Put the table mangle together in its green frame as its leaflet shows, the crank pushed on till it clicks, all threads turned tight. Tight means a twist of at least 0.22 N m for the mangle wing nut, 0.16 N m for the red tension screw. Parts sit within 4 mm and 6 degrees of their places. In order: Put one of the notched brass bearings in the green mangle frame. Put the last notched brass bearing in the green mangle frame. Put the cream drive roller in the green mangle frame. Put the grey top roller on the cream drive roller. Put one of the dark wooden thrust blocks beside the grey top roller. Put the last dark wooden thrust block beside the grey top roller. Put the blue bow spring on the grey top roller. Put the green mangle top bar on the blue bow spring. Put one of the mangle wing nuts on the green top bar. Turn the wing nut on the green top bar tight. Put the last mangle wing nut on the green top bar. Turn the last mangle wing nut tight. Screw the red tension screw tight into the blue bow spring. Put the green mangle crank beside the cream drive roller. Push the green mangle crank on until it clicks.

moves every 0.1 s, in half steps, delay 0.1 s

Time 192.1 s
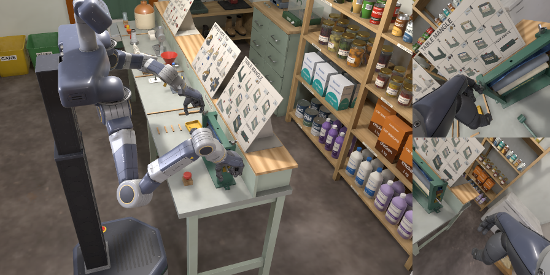C537 R528726495501600500584499554040t515520624i523574625m506575625r490540566l479539559e450724469 L495743622500600500406500466033t515487624i516422625m507456574r490460566l479461559e433711681

L518500521500496500500
L522498515i499496500
L524498507500498500500i499494500
L525500500500496500500i499493500
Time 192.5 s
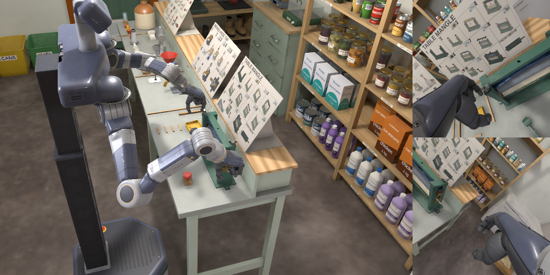C537 R528726495501600500584499554040t515520624i523574625m506575625r490540566l479539559e450724469 L498743626500600500407500464031t515487624i515426625m507456574r490460566l479461559e432710682

L522500490i499492500
L517500483500498500500i499492500
L512500479500498500500i500494500
L504498475499498498500i501496500
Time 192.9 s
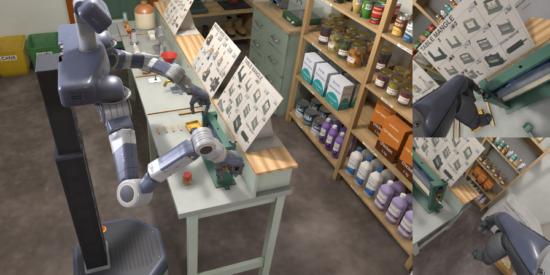C537 R529726495501600500584499554040t515520624i523574625m506575625r490540566l479539559e450724469 L502744624499600500408499461034t515486624i513419625m507456574r490460566l479461559e437710679

L495498474499498498500e520496485
L487498475i502501500e517496488
L482498479500500500500i502503501e510500492
L476498485500498500500i503506501
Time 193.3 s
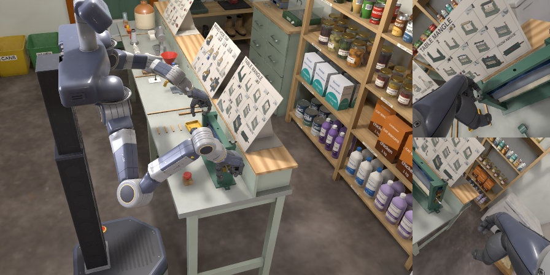C537 R529726495500600500584499554040t515520624i523574625m506575625r490540566l479539559e450724469 L502744620500600501409500460037t515487624i513413625m507456574r490460566l479461559e441710676

L473498495i502508501
L473500501i502510500
L474500509498498501500i500511500
L479500518i500510499
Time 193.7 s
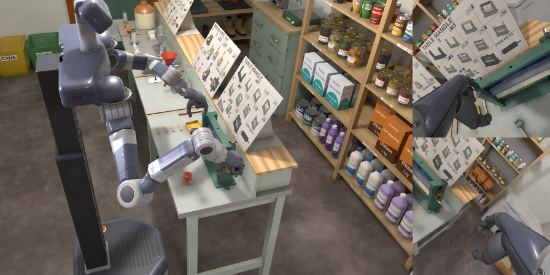C537 R529726495500600500584499554040t515520624i523574625m506575625r490540566l479539559e450724469 L498744618500600501409500459037t515487624i516414626m507456574r490460566l479461559e440711676

L487500524500498500500i499507499
L495500527500496500500
L503500527i498501500
L509500525i498499500
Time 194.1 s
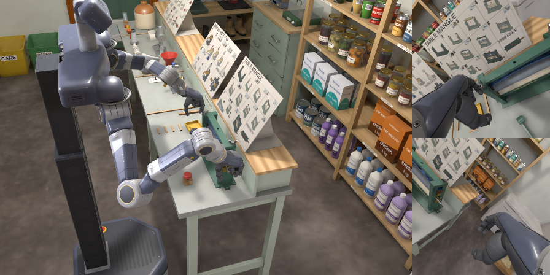C537 R528726495501600500584499554040t515520624i523574625m506575625r490540566l479539559e450724469 L495744622500600500410500457031t515486624i517425625m507456574r490460566l479461559e436712678

L515500520502496499500i498496500e500490506
L522500514i498494501
L525500504500496500500i499493501
L524500496i499492501
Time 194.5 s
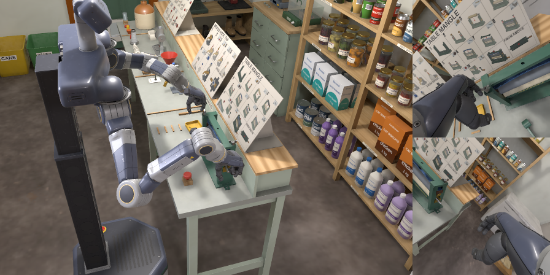C537 R528726495501600500584499554040t515520624i523574625m506575625r490540566l479539559e450724469 L498744625500600501411500455030t515486624i515427625m507456574r490460566l479461559e435710679

L521500488500498500500i500492500
L517500481i500493500
L509498476500498500500i501494500
L501498472i501497500
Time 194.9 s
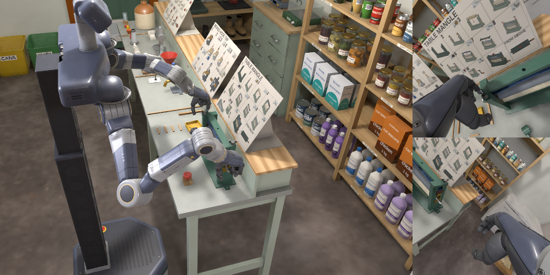C537 R529726495500600500584499554040t515520624i523574625m506575625r490540566l479539559e450724469 L503744624499600501411500453034t515486624i514419625m507456574r490460566l479461559e440710676

L493498475499498498500
L484498478i502502500
L479500482i502504500
L475500488500498500500i502507500e503500497
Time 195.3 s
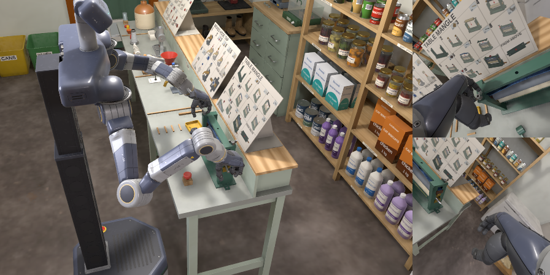C537 R529726495500600500584499554040t515520624i523574625m506575625r490540566l479539559e450724469 L503744619500600501412500452037t515487624i514413625m507456574r490460566l479461559e443711673

L471498495i501508500e499498503
L471498502i501510500
L474500511498498501500i500510500
L479500520i499509500
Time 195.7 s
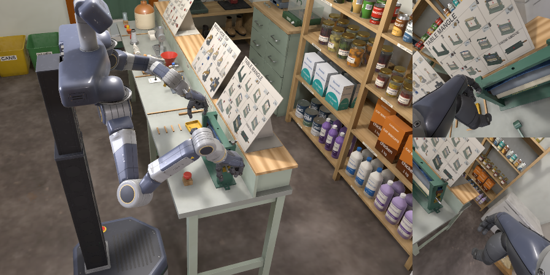C537 R529726495500600500584499554040t515520624i523574625m506575625r490540566l479539559e450724469 L498744617500600501413500451036t515487624i516416625m507456574r490460566l479461559e443711673

L485500524501498502500
L493500528501496502500
L503500527500496500500
L510500524i499498500
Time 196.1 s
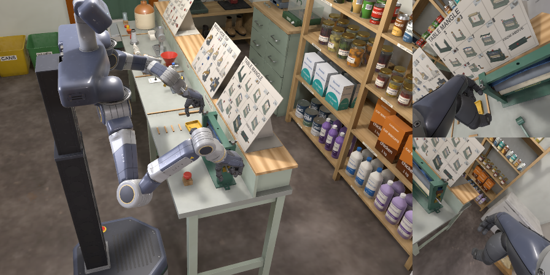C537 R528726495501600500584499554040t515520624i523574625m506575625r490540566l479539559e450724469 L495744621499600500414500449031t515487624i516425625m507456574r490460566l479461559e439712676

L517500517500498500500i499495500
L521500512500496500500i499493500
L524500502i499492500
L524500496500498500500i499491500e518490492
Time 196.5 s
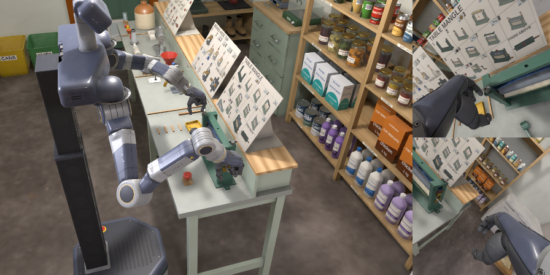C537 R528726495501600500584499554040t515520624i523574625m506575625r490540566l479539559e450724469 L499744625499600500415500448030t515486624i515426625m507456574r490460566l479461559e438712677

L521500486500498500500i499492500e523490488
L514500480499498498500i500494500
L506500475499498498500i501496500
L499498473
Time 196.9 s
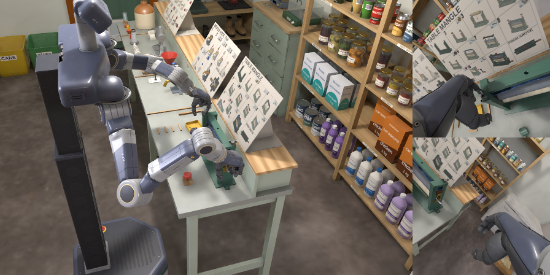C537 R529726495500600500584500554040t515520624i523574625m506575625r490540566l479539559e450724469 L504744623499600500416500446035t515486624i513417625m507456574r490460566l479461559e442710674

L491498475500498500500i502500501
L484500478i502503501
L479500482i502505501
L475500488500498500500i501508500
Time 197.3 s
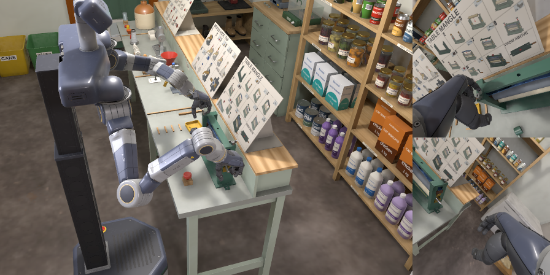C537 R529726495500600500584499554040t515520624i523574625m506575625r490540566l479539559e450724469 L503744618500600500417500444038t515487624i514412625m507456574r490460566l479461559e445711671

L471500497i501509500
L472500504i500510500
L479500505i500510500
Li499508499
